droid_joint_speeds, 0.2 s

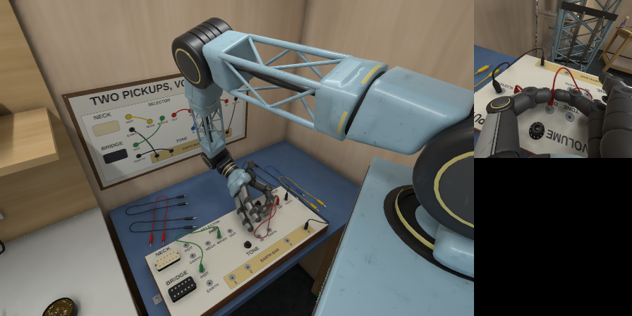R joints 10 83 -18 83 2 84 -116, 415 -228 75, -93 14 -34, 10 99 12, 2, tips 0 -14 158, 30 93 176, 0 11 160, -30 94 177. Torso joints 774. Base. Camera 182 341 724, 44 -68 -59, -84 -55 2

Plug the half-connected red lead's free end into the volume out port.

[0.00, 0.01, 0.00, -0.01, 0.00, 0.00, 0.00, 1.00, 0.000, 0.000, 0.000, 0.000, 0.000, 0.000, 0.000, 0.000, 0.000, 0.000, 0.006, -0.002, 0.000, 0.000, 0.000, 0.00]
